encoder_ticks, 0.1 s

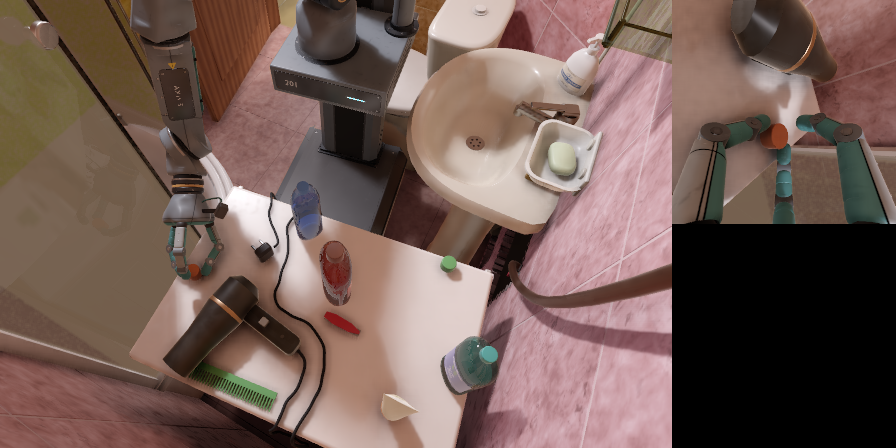R joints 16 56 110 122 57 -124, 706 -50 25, 81 31 -50, 54 -72 44, 35, tips 0 -26 146, 21 12 146, -22 12 146. Torso joints 539. Camera 876 327 741, -44 -18 -88, -34 94 -2
2229,2683,3297,3431,2698,635,35,0,-26,146,21,12,146,-22,12,146,539

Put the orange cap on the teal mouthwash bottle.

2229,2683,3297,3431,2698,635,21,0,-19,143,11,6,142,-11,6,142,539
